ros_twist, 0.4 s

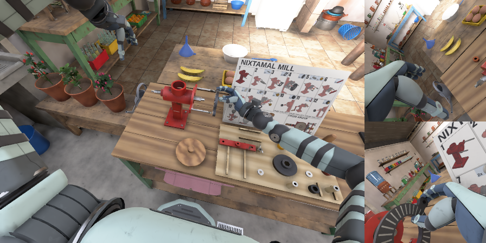R 599 -31 169, 0 100 -2, 100 0 -4, 38, tips 12 17 104, 20 68 105, 6 68 105, -9 36 47. L 557 306 345, 0 0 -100, -100 0 0, 81, tips 13 10 103, 18 -89 104, 3 -89 105, -11 -90 102. Base. Camera 126 17 607, 56 13 -82, 23 -97 0

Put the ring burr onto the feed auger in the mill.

right_twist: {linear: {x: -0.001, y: 0.003, z: 0.003}, angular: {x: 0.08, y: 0.02, z: 0.00}}
right_gripper: {position: 0.023}
right_thumb: {thumb_x: 0.000, thumb_y: 0.000, thumb_z: 0.000}
right_index: {index_x: 0.000, index_y: 0.000, index_z: 0.000}
right_middle: {middle_x: 0.000, middle_y: 0.000, middle_z: 0.000}
right_ring: {ring_x: 0.000, ring_y: 0.000, ring_z: 0.000}
left_twist: {linear: {x: 0.000, y: 0.000, z: 0.000}, angular: {x: 0.00, y: 0.00, z: 0.00}}
left_gripper: {position: 0.081}
left_thumb: {thumb_x: 0.000, thumb_y: 0.000, thumb_z: 0.000}
left_index: {index_x: 0.000, index_y: 0.000, index_z: 0.000}
left_middle: {middle_x: 0.000, middle_y: 0.000, middle_z: 0.000}
left_ring: {ring_x: 0.000, ring_y: 0.000, ring_z: 0.000}
cmd_vel: {linear: {x: 0.000, y: 0.000}, angular: {z: 0.000}}
